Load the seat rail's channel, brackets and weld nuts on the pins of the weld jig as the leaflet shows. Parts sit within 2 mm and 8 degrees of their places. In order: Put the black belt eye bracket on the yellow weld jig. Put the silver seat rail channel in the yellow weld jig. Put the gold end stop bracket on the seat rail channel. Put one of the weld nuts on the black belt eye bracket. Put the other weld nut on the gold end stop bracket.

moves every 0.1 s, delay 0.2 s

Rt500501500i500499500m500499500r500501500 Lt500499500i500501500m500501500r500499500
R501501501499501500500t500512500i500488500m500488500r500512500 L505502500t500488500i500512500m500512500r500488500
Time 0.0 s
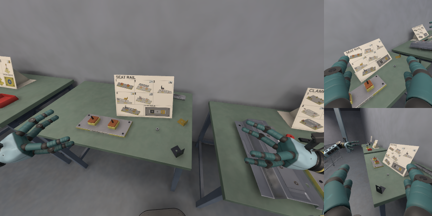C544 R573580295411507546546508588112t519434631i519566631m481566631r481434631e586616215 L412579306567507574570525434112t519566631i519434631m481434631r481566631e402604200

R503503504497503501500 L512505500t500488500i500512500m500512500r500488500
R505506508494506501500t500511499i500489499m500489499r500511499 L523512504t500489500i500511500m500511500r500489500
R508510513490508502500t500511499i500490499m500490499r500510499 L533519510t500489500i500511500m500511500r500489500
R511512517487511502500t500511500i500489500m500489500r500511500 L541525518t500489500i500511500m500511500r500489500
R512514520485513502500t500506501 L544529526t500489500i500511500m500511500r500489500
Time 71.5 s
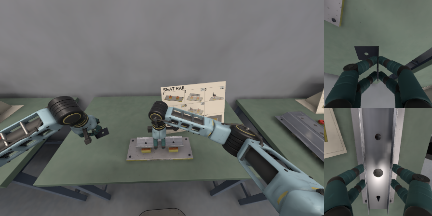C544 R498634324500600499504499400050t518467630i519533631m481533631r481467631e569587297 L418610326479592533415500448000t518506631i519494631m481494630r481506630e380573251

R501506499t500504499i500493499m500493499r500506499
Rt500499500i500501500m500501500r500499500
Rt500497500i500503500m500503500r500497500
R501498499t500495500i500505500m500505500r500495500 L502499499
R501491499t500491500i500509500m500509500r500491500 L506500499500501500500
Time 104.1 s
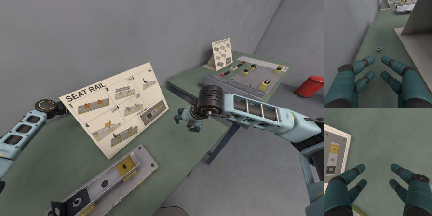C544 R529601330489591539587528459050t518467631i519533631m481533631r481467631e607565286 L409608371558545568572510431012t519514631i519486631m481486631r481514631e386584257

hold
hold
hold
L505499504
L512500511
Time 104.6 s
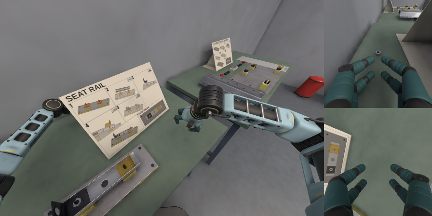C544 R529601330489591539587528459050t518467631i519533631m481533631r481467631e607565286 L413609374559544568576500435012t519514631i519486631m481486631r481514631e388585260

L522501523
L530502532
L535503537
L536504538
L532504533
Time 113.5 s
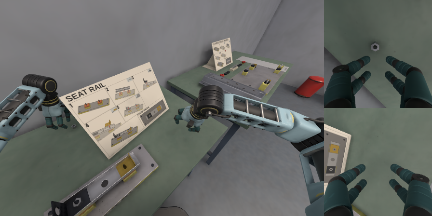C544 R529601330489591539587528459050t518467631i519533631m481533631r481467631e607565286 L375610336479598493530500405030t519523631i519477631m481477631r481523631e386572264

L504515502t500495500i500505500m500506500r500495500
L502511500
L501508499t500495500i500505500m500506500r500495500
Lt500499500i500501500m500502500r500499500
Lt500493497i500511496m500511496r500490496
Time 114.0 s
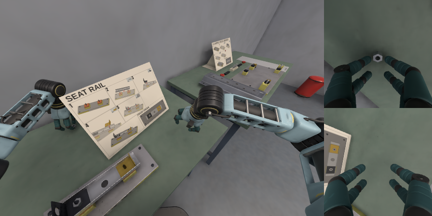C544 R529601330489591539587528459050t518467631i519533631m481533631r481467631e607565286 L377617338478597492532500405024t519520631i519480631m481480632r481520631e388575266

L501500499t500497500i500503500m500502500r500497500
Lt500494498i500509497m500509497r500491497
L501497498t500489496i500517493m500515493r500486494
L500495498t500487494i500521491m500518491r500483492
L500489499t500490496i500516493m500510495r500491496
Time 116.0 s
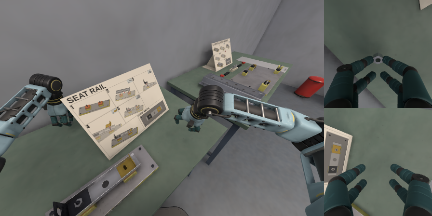C544 R529600330489591539587528459050t518467631i519533631m481533631r481467631e607566286 L377610338478597492532500405016t519516631i519484631m481488630r481513630e387573267

R501470499e499474501 L501469499t500498500i500504499m500501500r500499500e501473503
R501471499e499475501 L501471499t500495499i500507498m500504499r500496499e501475503
R501475499e499477501 L501475499t500493497i500510496m500508497r500492497e502477502
R501475499e499476500 L501474499t500494498i500509497m500505498r500494498e502476502
R501474499e500474500 L501473499r500497499e501474502
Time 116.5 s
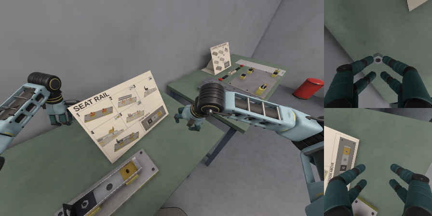C544 R529599330489591540587528459050t518467631i519533631m481533631r481467631e607565286 L377609338478597492532500405015t519515631i519484631m481490630r481512630e387572267

R501474499e500475501 L501473499t500496499i500507498m500500501r500501500e501474502
R501477499e499477500 L501477498m500499501e501477501
R500475499e499476501 L500474498t500497499i500506499m500498501r500502501e501476502
R500476499e499476501 L501476499i500505499m500498501r500502501e501476502
R500475499e499477501 L501475499m500498501r500502501e501476502
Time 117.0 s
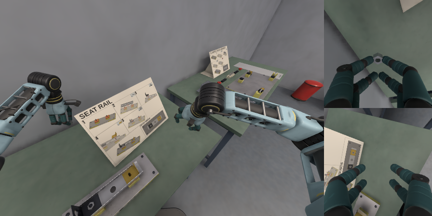C544 R529599330489591539587528459050t518467631i519533631m481533631r481467631e607565286 L377609338478597492532500405015t519515631i519484631m481493629r481509629e387572267

R501477498e500478500 L501477499t500498500i500505499m500498501r500502501e502477502
R501475498e500475500 L501474499i500504499m500498501r500502501e502475502
R501473499e500473500 L501473499e501473502
R501474499e500474500 L501473498m500498500r500502500e501474502
R501474499e499475500 L500474498i500503499e501474502
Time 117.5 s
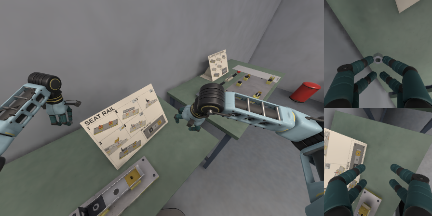C544 R529599329489591539587528459050t518467631i519533631m481533631r481467631e607566286 L377609338478597492532500405016t519516631i519484631m481490630r481512630e387573267

R501473499e499474500 L500473499t500498499e501473502
R501473499e499474501 L501473499m500499500e501473502
R501474499e499475501 L501474499r500501501e501475502
R501477499e499477500 L501476498i500503499e501477502
R501476499e499476500 L501475499m500499501e502476502
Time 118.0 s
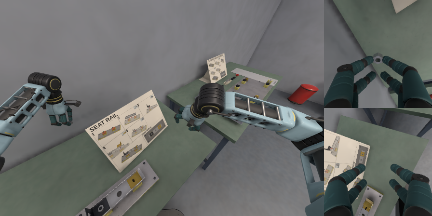C544 R529599330489591539587528459050t518467631i519533631m481533631r481467631e607566286 L377609338478597492532500405016t519516631i519484631m481488630r481513630e387572267

R501474499e499474500 L501473499t500499500i500502499e502474502
R501473499e500473500 L501473499e501473502
R501476498e500475500 L501476498e501475501
R501481498e500478500 L501481498e501478501
R500487499e500485500 L501487498e501485501
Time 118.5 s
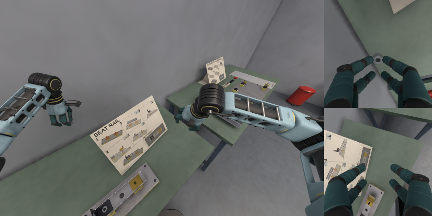C544 R529599330489591539587528459050t518467631i519533631m481533631r481467631e607566286 L377609338478597492532500405017t519516631i519483631m481487631r481514631e387573267

L501492499r500501500
hold
R501499499
hold
hold
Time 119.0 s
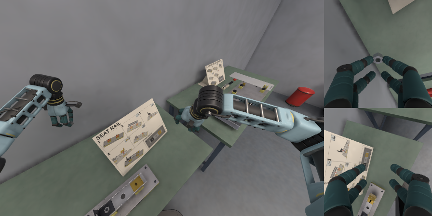C544 R529601330489591539587528459050t518467631i519533631m481533631r481467631e607565286 L377611338478597492532500405017t519516631i519483631m481487631r481515631e387572266

L503500490
L506503481501500501500
L511506467502500503500
L515509456503501504500
L520512447503501505500
L524515443502502504500
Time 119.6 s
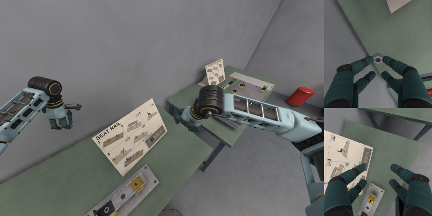C544 R529601330489591539587528459050t518467631i519533631m481533631r481467631e607565285 L379612333477597494532501405017t519516631i519483631m481487631r481515631e384573261

L528518442501501504500
L530520444500501503500
L533522447500501502500
L537523450499501501500
L541525454498501500500
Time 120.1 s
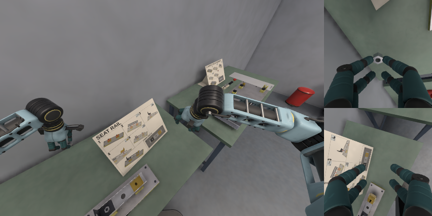C544 R529601330489591539587528459050t518467631i519533631m481533631r481467631e607565286 L389619310469595499530508405017t519516631i519483631m481487631r481515631e376567241

L544527459498501499500
L547529464497501498500
L550529470497501497500
L553529475497501497500
L555529480497501496500e514543521
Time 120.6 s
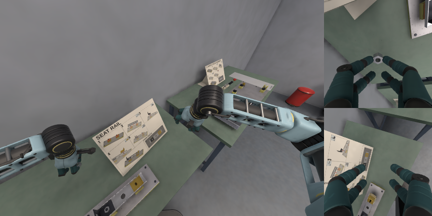C544 R529601330489591539587528459050t518467631i519533631m481533631r481467631e607565286 L406630292468595498527507404017t519516631i519483631m481487631r481515631e374565235

L557528485498501496500e520546525
L557527489498501496500
L558526493499501496500
L559526495499501496500
L559525497500501496500
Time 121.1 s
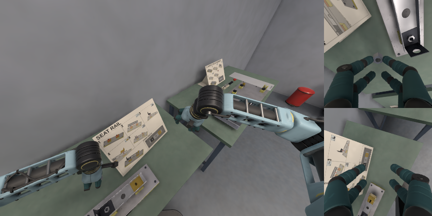C544 R529601330489591539587528459050t518467631i519533631m481533631r481467631e607565286 L429643283472596495526502404017t519516631i519483631m481487631r481515631e381583244

L558523499500501496500
L552520500
L543516501501501497500
L531511500
L519507500
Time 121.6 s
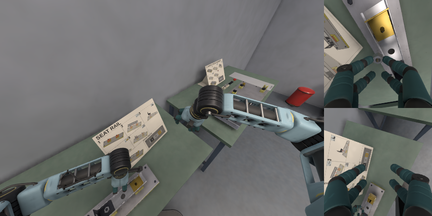C544 R529601330489591539587528459050t518467631i519533631m481533631r481467631e607565286 L454654283476597494525500403017t519516631i519483631m481487631r481515631e398602254

L509503499
L503501499
hold
hold
hold
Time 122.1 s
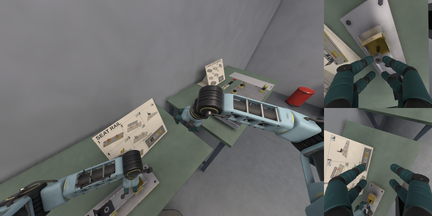C544 R529601330489591539587528459050t518467631i519533631m481533631r481467631e607565286 L463657283478597495525500403017t519516631i519483631m481487631r481515631e404607256

hold
L499499499
L498499499
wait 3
L501502499499501500500
L502505499498502500500
L503509500498502501500
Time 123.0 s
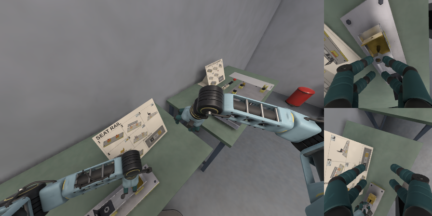C544 R529601330489591539587528459050t518467631i519533631m481533631r481467631e607565286 L462657283478597495524500403017t519516631i519483631m481487631r481515631e404606256

L502512500498501501500
L501515499
L501515499
L500514499
L500511499i500501500
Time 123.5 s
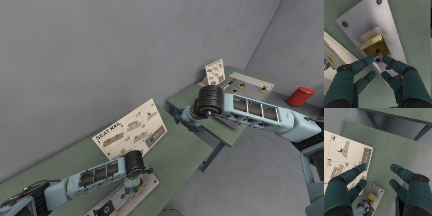C544 R529601330489591539587528459050t518467631i519533631m481533631r481467631e607565286 L463661283477597492523497403017t519516631i519483631m481487631r481515631e406607257

L500508499t500499500
Lt500501500i500499500m500499500r500501500
Lt500504500i500497500m500496500r500504500
L499498499t500505500i500496500m500495500
L499492499t500503500i500497500m500494500r500504500
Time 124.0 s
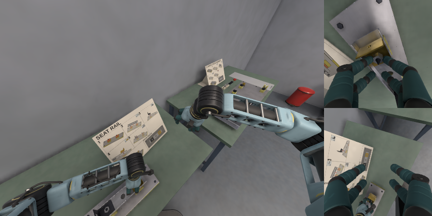C544 R529601330489591539587528459050t518467631i519533631m481533631r481467631e607565286 L463666283477597492523497403017t519517632i519483631m481487631r481515631e406608256

L500483499i500499500r500502500
L500469499502501498500t500501500e493492506
L501458501505501497500t500505500i500495500m500494500r500506500e489485511
L503451508508501495500t500517500i500483500m500482500r500517500e485475520
L506449516510501493500t500526500i500473500m500472500r500527500e486468528
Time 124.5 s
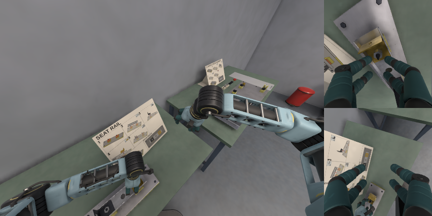C544 R529601330489591539587528459050t518467631i519533631m481533631r481467631e607565286 L463661283478597493522498403024t519521632i519480631m481481631r481520631e405607257

L509451527511501492500r500523500e489464533
L512455534511501492500t500512499e495469529
L511457540511500492500e498476522
L509459542512501491500e497481514
L504463544514501489500
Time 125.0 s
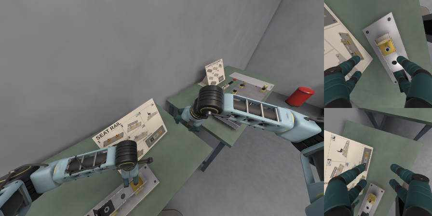C544 R529601330489591539587528459050t518467631i519533631m481533631r481467631e607565286 L466640292488599508521510403076t519547632i519455632m481454631r481546631e400595267

L501468544516501488500
L498477539517501488500
L497485533516502489500
L498492527513502492500
L500496522510501494500e496503493
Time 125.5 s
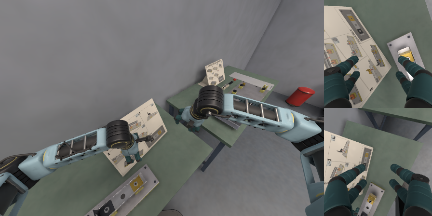C544 R529601330489591539587528459050t518467631i519533631m481533631r481467631e607565286 L469625311503596528523526406079t519548631i519453631m481452631r481548631e397588270

L501498513
L501500506
hold
L500500499
hold
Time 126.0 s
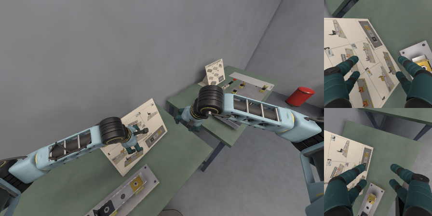C544 R529601330489591539587528459050t518467631i519533631m481533631r481467631e607565286 L469623320512591540524536410079t519548631i519452631m481452631r481548631e395588267

hold
hold
hold
hold
hold
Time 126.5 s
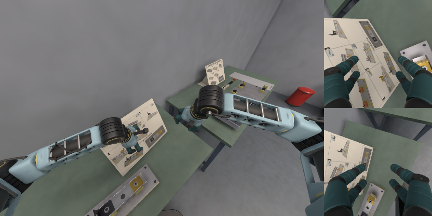C544 R529601330489591539587528459050t518467631i519533631m481533631r481467631e607565286 L469623320512591540524536410079t519548631i519452631m481452631r481548631e395588267

hold
hold
hold
hold
hold
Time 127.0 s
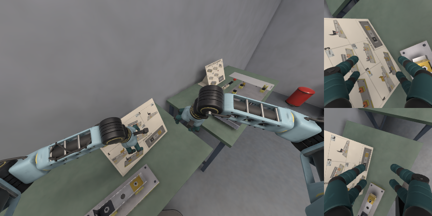C544 R529601330489591539587528459050t518467631i519533631m481533631r481467631e607565286 L469623320512591540524536410079t519548631i519452631m481452631r481548631e395588267

done
